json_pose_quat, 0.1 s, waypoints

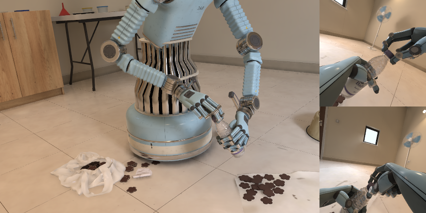R 451 -193 329, 43 34 -84, 86 -43 27, 28, tips 16 66 128, 26 110 129, 6 111 129, -9 65 58, -21 62 51. L 460 -169 227, -58 -63 -53, -74 67 2, 18, tips 16 -63 127, 25 -102 127, 7 -92 128, -11 -108 123, -28 -126 107. Camera 1053 -1039 739, -69 64 -32, 70 71 -7
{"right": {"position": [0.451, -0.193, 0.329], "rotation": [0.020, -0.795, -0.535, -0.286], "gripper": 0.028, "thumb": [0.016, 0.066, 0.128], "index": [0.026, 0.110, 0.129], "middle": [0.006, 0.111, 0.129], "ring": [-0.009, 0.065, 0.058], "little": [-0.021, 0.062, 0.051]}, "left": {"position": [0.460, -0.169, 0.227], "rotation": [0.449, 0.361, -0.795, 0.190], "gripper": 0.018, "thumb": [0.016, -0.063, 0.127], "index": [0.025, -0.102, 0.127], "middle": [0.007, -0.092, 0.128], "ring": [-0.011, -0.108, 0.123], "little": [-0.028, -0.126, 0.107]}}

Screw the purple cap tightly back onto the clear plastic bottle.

{"right": {"position": [0.451, -0.193, 0.328], "rotation": [0.019, -0.791, -0.540, -0.286], "gripper": 0.051, "thumb": [0.016, 0.056, 0.127], "index": [0.026, 0.126, 0.127], "middle": [0.006, 0.126, 0.127], "ring": [-0.009, 0.065, 0.062], "little": [-0.021, 0.062, 0.055]}, "left": {"position": [0.461, -0.169, 0.228], "rotation": [0.448, 0.365, -0.795, 0.185], "gripper": 0.003, "thumb": [0.018, -0.077, 0.125], "index": [0.023, -0.093, 0.125], "middle": [0.006, -0.086, 0.126], "ring": [-0.011, -0.106, 0.122]}}
